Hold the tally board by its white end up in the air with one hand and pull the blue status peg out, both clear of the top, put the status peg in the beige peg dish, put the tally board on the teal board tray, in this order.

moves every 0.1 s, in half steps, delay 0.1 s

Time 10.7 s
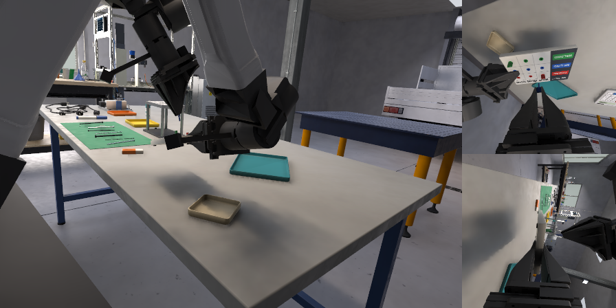C515 R479533394451527583480404520012 L473521406556583501451532581009

R569498518492518506500 L523502486515508497500
R601496530489528506500 L552502474522512487500
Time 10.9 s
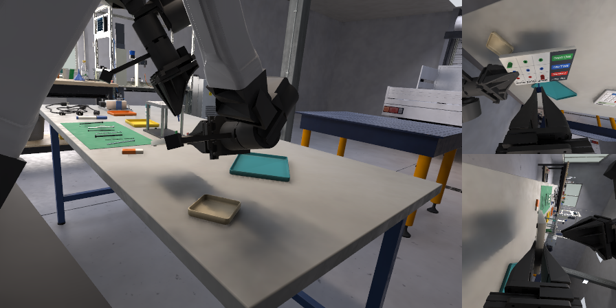C515 R480533394452528583480404520012 L472522406555583502451531581009

R629492537490534505500 L578506462528516480500
R642494538492540503500 L585540447531520479500
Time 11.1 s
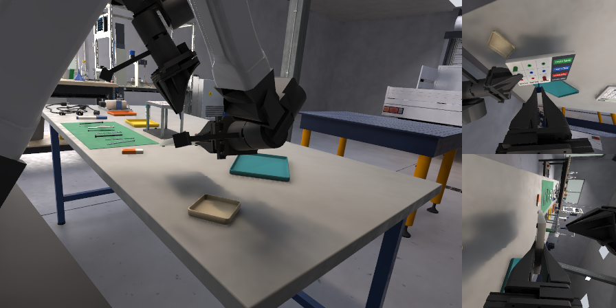C515 R486533396456529585481404523012 L474520403557582503453529584009

R646496536490540505500 L583574434534522482500
R650500537490542505500 L578596425536522483500
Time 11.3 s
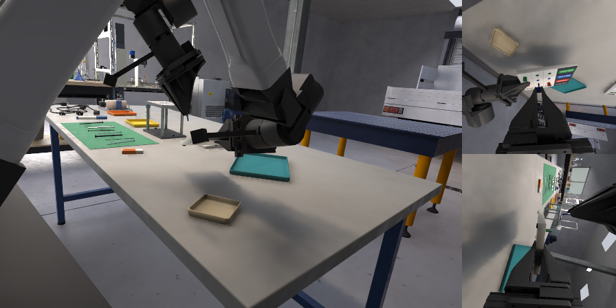C515 R496532398464530588482405525012 L479521399561579505459527587009

R657500535492542506500 L572608417536522483500
R661500531492544506500 L567618413537522485500
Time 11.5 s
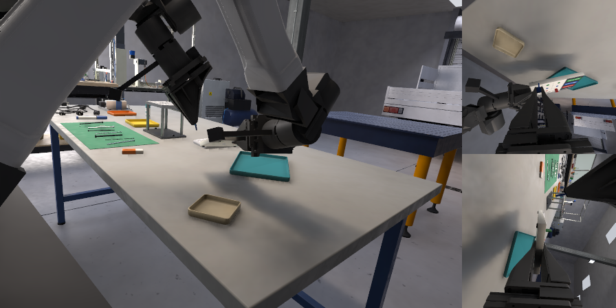C515 R506532401473532591485405528012 L484526392565576506465522591009

R659500527495544506500 L566616412536520483500
R648500522495540506500 L569598417533518481500
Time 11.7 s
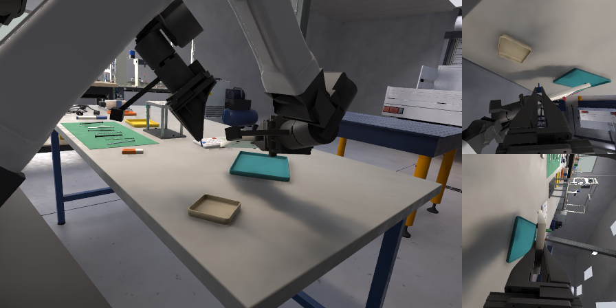C515 R518531403482532593487406530012 L488533385568573507472517594009

R631500520496536507500 L573580425528516477500
R612500520498530506500 L565568443524512478500
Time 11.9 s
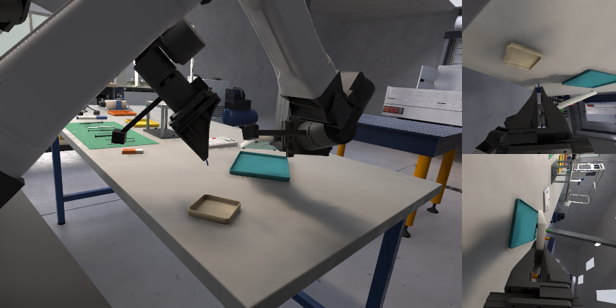C515 R528531404491533594490406532012 L492540377571570508477512597009

R592502519499524507500 L557562459520508480500
R566502515500518506500 L538562475516506487500
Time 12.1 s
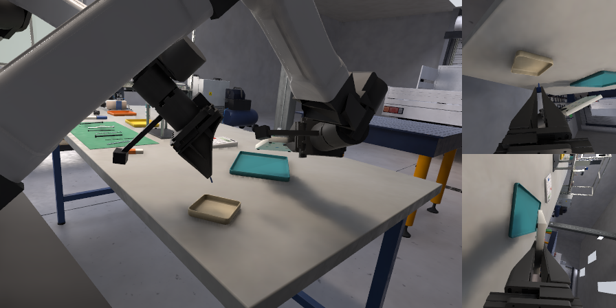C515 R536531406497533594492406533012 L495546372573568508481508598009

L516564487514504493500
L508554497
